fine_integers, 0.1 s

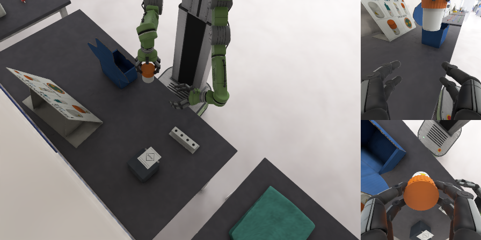R 437 33 227, 0 0 -100, -60 80 0, 52, tips 19 -33 146, 18 35 146, -18 35 146, -18 -34 146. L 410 197 99, 32 -85 -41, -93 -36 0, 85, tips 19 51 147, 18 -50 147, -18 -50 147, -18 51 147. Base. Camera 1107 598 1372, -42 -20 -89, -58 81 9
43725,3287,22655,-9999,29768,27,5160,1902,-3305,14565,1842,3455,14612,-1842,3502,14601,-1842,-3401,14566,41027,19668,9922,18272,-12585,11820,8517,1870,5072,14691,1842,-5044,14691,-1842,-5025,14683,-1842,5086,14692,0,0,0

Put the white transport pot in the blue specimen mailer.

43769,3275,22675,-9998,29771,33,3671,1818,369,13041,2042,-1745,12012,-1642,-1698,12001,-1642,1699,12166,41062,19652,9910,18275,-12585,11813,8578,1827,5133,14673,1842,-5073,14689,-1842,-5107,14671,-1842,5086,14700,-178,-237,-45
